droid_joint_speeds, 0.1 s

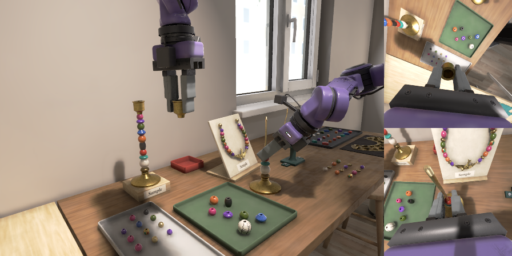R joints 76 26 83 118 -120 -104 -54, 489 0 100, 70 5 -71, 7 -100 0, 20. L joints 148 22 19 87 -6 -82 137, 550 263 268, 0 0 -100, -99 -12 0, 30. Torso joints 760. Base. Camera 192 621 332, 66 -72 -22, -74 -67 -5

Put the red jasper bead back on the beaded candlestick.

[-0.01, 0.00, -0.01, -0.01, -0.01, 0.01, 0.00, 0.65, 0.00, 0.00, 0.00, 0.00, 0.00, 0.00, 0.00, 1.00, 0.000, 0.000, 0.000, 0.00]
